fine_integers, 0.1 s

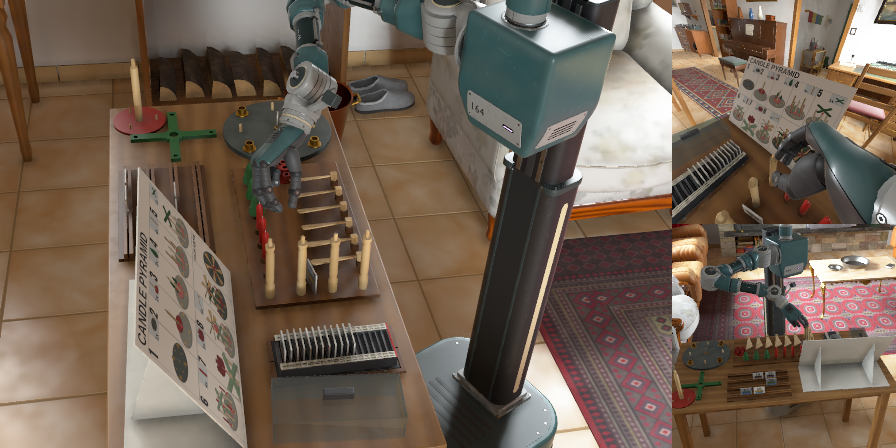R 442 -144 199, 12 51 -85, 99 -11 7, 15, tips 15 32 124, 24 62 125, 6 62 125, -10 40 66, -21 39 59. Base. Camera 1134 878 1155, -48 -61 -63, -81 59 5
44166,-14361,19860,-20341,-18581,-6410,1504,1513,3164,12445,2388,6162,12504,646,6174,12544,-963,3994,6579,-2101,3911,5941,0,0,0

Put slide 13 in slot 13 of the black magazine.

43315,-15344,18187,-20970,-16966,-7523,1575,1507,3154,12446,2391,6166,12503,644,6180,12542,-969,3993,6577,-2077,3906,5944,4,-10,0
